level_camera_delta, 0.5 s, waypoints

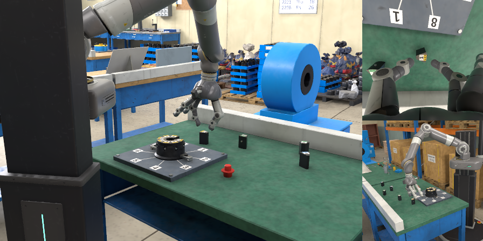R 91 425 1522, -7 100 6, -77 -9 63, 42, tips 0 -34 176, 30 124 157, 0 31 178, -30 124 157. Base. Camera 512, 0 26 96, 100 1 0

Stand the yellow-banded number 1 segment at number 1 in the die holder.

R500528499500501500493t500503500i500500500m500495499r500500501 B500500500
